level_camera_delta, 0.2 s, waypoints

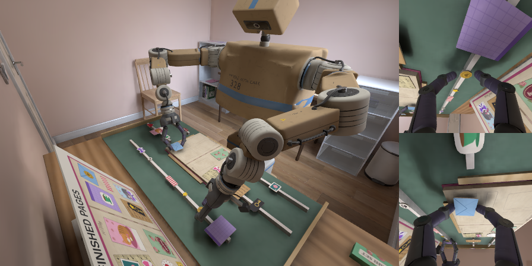R -96 481 681, 23 91 -35, 83 0 56, 39, tips 0 -28 146, 0 27 146. L 15 488 357, -38 91 18, -42 0 -91, 34, tips 0 25 146, 0 -25 146. Base. Camera 524, 1 52 85, 100 -2 0

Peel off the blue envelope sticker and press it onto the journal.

R498500500500500500485t500502499i500497499 L500500500500500500499t500501499i500500500
